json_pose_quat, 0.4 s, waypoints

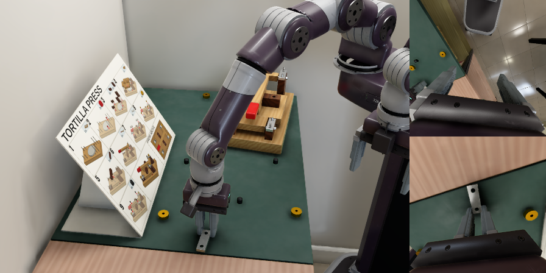R 560 -258 876, 0 0 -100, 49 -87 0, 19. L 351 14 1056, 0 0 -100, 0 100 0, 94. Base. Camera 1078 224 1602, -60 -57 -56, -68 73 -1
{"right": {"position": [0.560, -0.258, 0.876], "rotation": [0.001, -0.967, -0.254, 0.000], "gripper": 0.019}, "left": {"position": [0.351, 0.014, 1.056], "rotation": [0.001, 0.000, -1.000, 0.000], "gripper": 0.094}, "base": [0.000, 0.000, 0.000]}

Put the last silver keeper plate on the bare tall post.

{"right": {"position": [0.513, -0.285, 0.921], "gripper": 0.000}, "left": {"position": [0.350, 0.015, 1.056], "rotation": [0.000, 0.000, -1.000, 0.000]}, "base": [0.000, 0.000, 0.001]}
